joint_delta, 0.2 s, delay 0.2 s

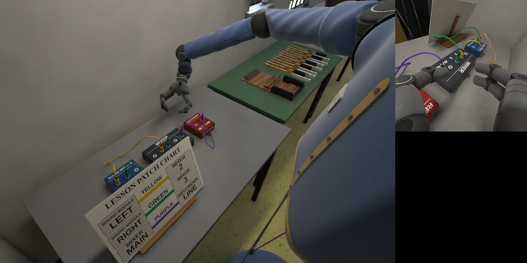R joints 67 53 -97 62 -65 65 79, 733 -396 932, -19 90 -40, 96 25 11, 51, tips 0 -37 161, 15 36 162, -15 36 162. Torso joints 881. Base. Camera 272 409 1665, 27 -67 -69, -91 -40 4

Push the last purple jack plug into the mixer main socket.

R497551510569468494516499t500499500i500500500m500500500 B500500500
